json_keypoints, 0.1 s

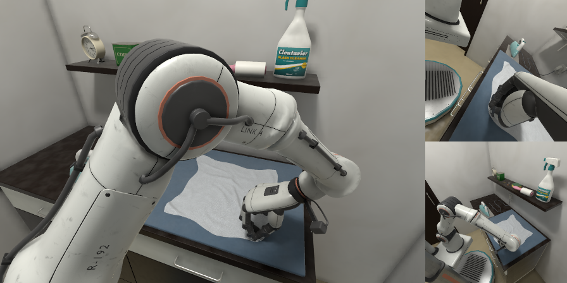R 173 -449 20, 0 -1 -100, 76 66 -1, 0, tips 22 64 173, 33 76 176, 8 75 175, -14 61 80, -31 59 73. Camera -129 -153 578, 77 -37 -51, -43 -90 0
{"arm": {"points": [172.1, -447.6, 139.7, 165.0, -455.9, 19.8, 180.1, -442.8, 19.6], "thumb": [21.9, 63.8, 173.2], "index": [33.0, 75.9, 176.4], "middle": [8.0, 74.6, 174.8], "ring": [-14.2, 60.6, 80.1], "little": [-31.4, 59.1, 72.7]}}

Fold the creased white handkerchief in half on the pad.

{"arm": {"points": [171.3, -447.0, 136.9, 163.9, -455.6, 17.0, 179.0, -442.5, 16.8], "thumb": [24.0, 75.9, 168.1], "index": [32.0, 70.3, 174.5], "middle": [8.0, 70.6, 172.8], "ring": [-14.4, 60.9, 79.4], "little": [-30.8, 58.8, 73.2]}}
